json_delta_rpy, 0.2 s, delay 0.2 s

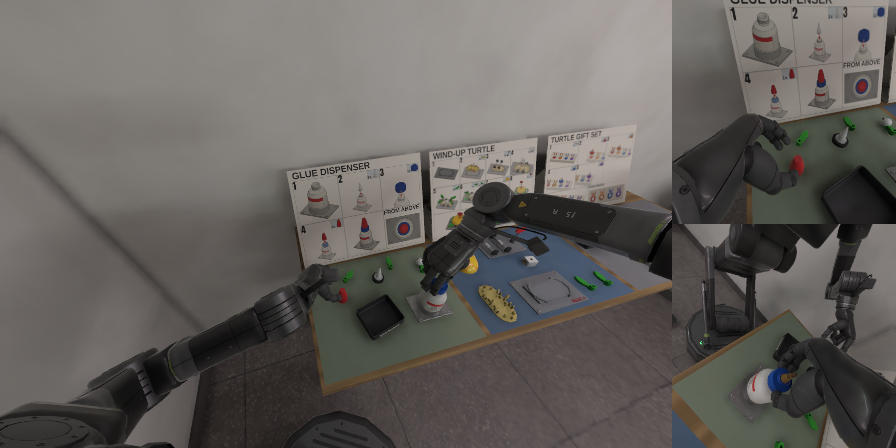R 456 -154 103, 0 0 -100, -69 73 0, 32, tips 14 24 124, 24 72 124, 6 71 124, -10 40 63, -21 39 56. L 415 100 64, 29 -50 -82, -86 -51 0, 39, tips 15 -20 124, 24 -74 126, 6 -73 125, -10 -41 66, -22 -39 60. Base. Camera 108 19 581, 72 17 -68, 22 -98 -1

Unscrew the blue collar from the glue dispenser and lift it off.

{"right": {"position": {"x": -0.2, "y": -0.4, "z": 0.1}, "rotation": {"roll": -0.2, "pitch": 0.0, "yaw": 21.5}, "grip": 0.16, "thumb": {"thumb_x": 0.7, "thumb_y": 3.1, "thumb_z": -0.1}, "index": {"index_x": -0.2, "index_y": -3.5, "index_z": -0.5}, "middle": {"middle_x": 0.0, "middle_y": -2.8, "middle_z": -0.1}, "ring": {"ring_x": 0.1, "ring_y": -0.1, "ring_z": -1.5}, "little": {"little_x": -0.5, "little_y": -0.4, "little_z": -1.1}}, "left": {"grip": 0.41}}
